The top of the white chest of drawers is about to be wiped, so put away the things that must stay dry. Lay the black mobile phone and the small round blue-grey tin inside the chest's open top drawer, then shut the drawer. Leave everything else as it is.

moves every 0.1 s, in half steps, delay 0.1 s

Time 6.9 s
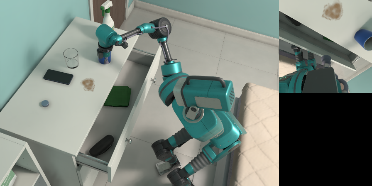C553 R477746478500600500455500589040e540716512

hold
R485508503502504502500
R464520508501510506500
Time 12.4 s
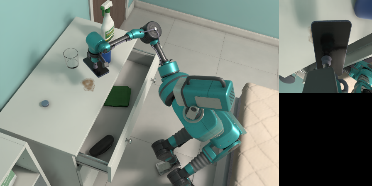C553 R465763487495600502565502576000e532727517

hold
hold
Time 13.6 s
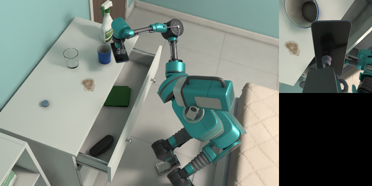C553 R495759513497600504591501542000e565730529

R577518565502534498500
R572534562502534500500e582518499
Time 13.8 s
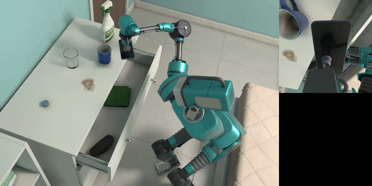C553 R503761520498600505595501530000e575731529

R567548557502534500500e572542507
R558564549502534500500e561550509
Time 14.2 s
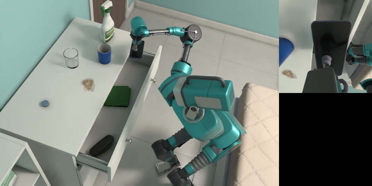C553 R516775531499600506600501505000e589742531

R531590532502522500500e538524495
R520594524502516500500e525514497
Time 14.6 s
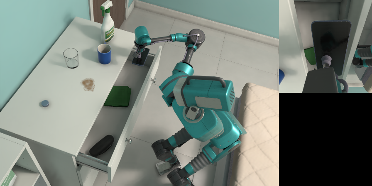C553 R521796537500600507600501491000e594748531

R497600514500504500500e490526512
R492600511e481528515
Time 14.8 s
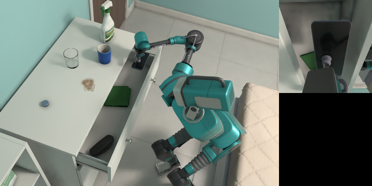C553 R521807539500600506599500489000e593751532

R490600510e479526514
R492596509e475526514
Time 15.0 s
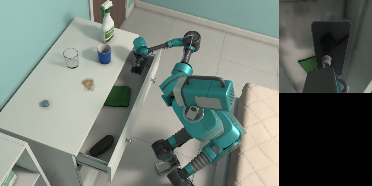C553 R520819540500600506599500489000e590754534

R495592507e473526513
R497584507e473526511
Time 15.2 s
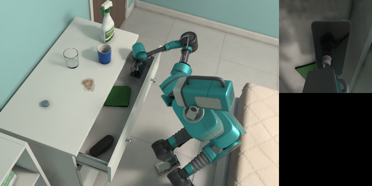C553 R519829541500600506599500489000e587757535

R497576507e478526510
R499560506
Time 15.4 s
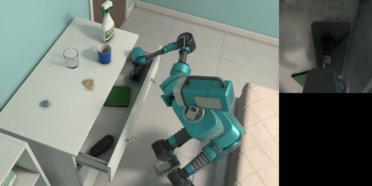C553 R519838542500600506599501489000e584760536

R499544504
R502528502
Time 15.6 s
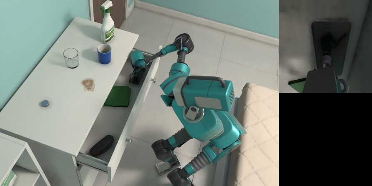C553 R519844542500600507599501490000e582762537

R500516500500500500530
R500508500
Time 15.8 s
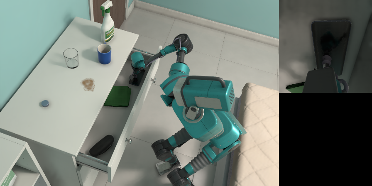C553 R519846542500600507599501490000e581762537

hold
hold
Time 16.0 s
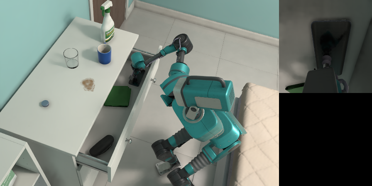C553 R519846542500600507599501489040e581762537

hold
hold
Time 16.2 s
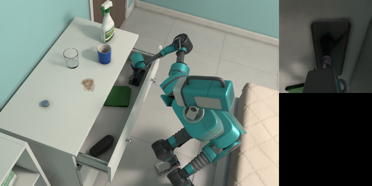C553 R519846542500600507599501490040e581762537

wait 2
R500482498
R500460498
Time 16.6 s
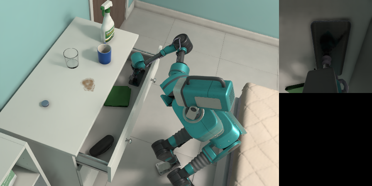C553 R519844542500600507599501490040e582762537

R501436496e526480493
R501416494e530476489
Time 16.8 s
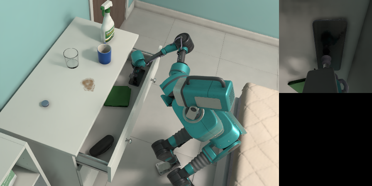C553 R519838542500600507599501489040e584759536

R504404491e533470486
R506398491e531468485
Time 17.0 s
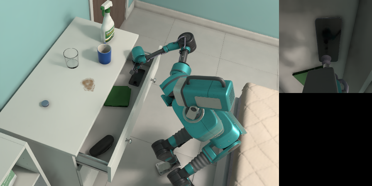C553 R519830541500600507599501489040e586758536

R508396491500500500500e529470485
R508398489e525470484
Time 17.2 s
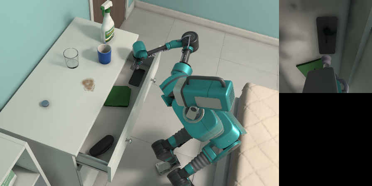C553 R520815540499600507599501490040e591753533

R505400485500498500500e517470485
R496402479500494500500e506476491
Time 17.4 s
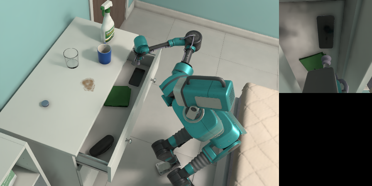C553 R521804538499600507600502490040e594749531

R479414470498486502500e489498504
R463430458497478504500e468520516
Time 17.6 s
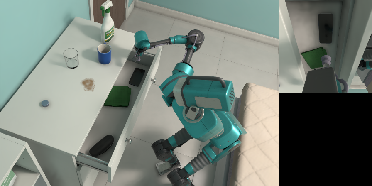C553 R519794535498600507600502495040e593749531

R446454451499472506500e451518521
R433472445499468508500e437506521
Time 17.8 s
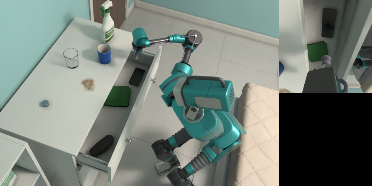C553 R513788529495600506600505506040e588751534

R429484442499466508500e427506519
R429492444500466508500e430498513
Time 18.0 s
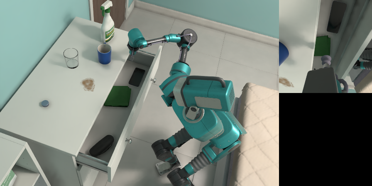C553 R506786523492600505598507519040e580751536

R427496444500466508500
R427496444502466509500
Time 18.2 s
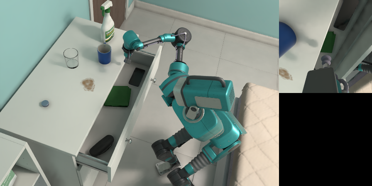C553 R497786517488599504594510531040e572751537

R427494444502466511500
R429494444502466511500
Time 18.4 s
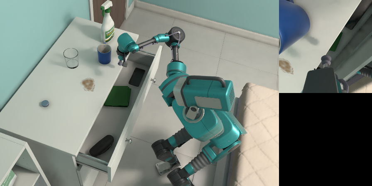C553 R489785510484599503589513544040e563751537

R429494444504466511500
R427494444504466511500e414530490
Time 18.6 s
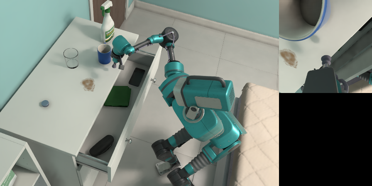C553 R481784504480598503582515555040e554753537

R427494444504466509500
R429494444506466509500
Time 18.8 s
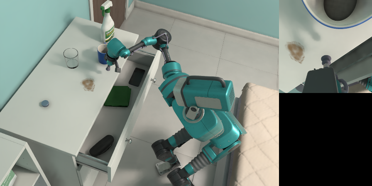C553 R473784498477597501573517566040e544757535

R429494442506466511500
R427494442506466511500
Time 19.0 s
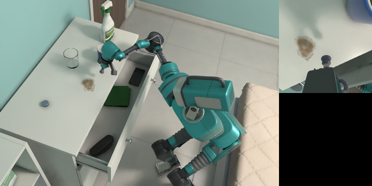C553 R465783492473596500563518575040e534761532

R427496444508466512500
R429496444510468512500
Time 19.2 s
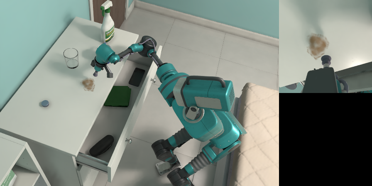C553 R457782485469595499552518583040e525766527

R429494444510468512500e429534446
R427492444510468512500e434524441
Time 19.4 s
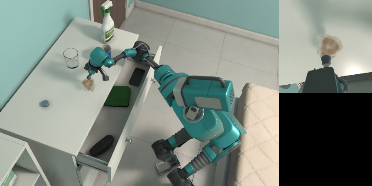C553 R449782479466594499541516590040e516770521

R427494444510468512500e438518438
R429496442510468512500
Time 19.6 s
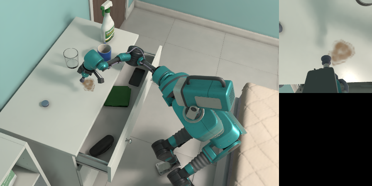C553 R441781473462593498529514595040e509773514

R429494444512468512500
R427494444514468513500
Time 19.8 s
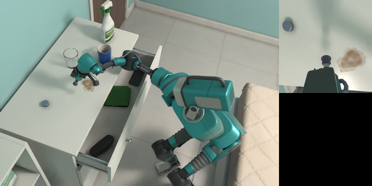C553 R433780466459591497516511598040e503774506

R427494444514468513500
R429494444512470512500
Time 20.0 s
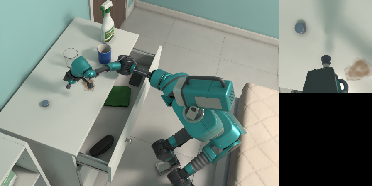C553 R425780460455589496503506600040e498774498

R429494446514470513500
R431494446514470513500
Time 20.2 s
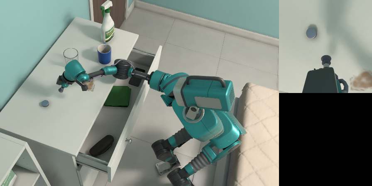C553 R417779454452588495492501600040e494773489

R443494457512476512500
R457496470508484510500
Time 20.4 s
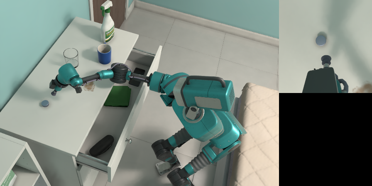C553 R411779448449586495482496598040e492771481

R477498483505492505500
hold
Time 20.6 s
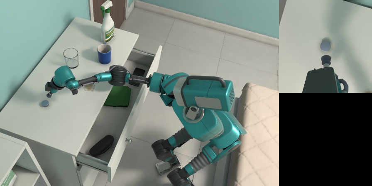C553 R408778446448585495478493597040e491770478

hold
hold
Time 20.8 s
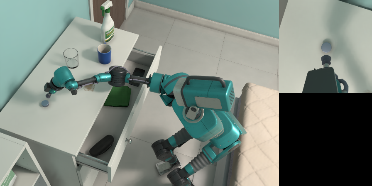C553 R408778446448585495478493597040e491770477

hold
hold
R490514500
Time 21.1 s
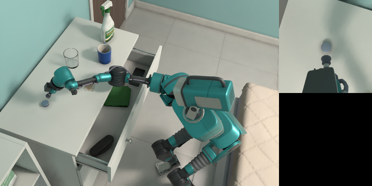C553 R408778446447585495479493597040e491770478

R478528500
R472538499
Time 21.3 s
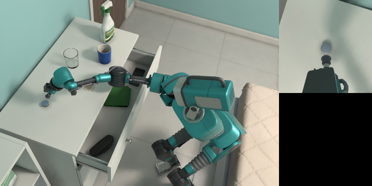C553 R405781446448585495479493597040e491770476

R470544498
R476542498
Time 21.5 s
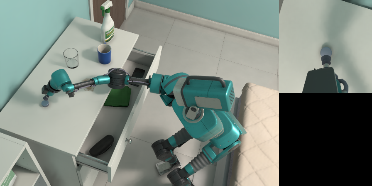C553 R402786446448585495479493597040e490771472

R486534499
R497524504
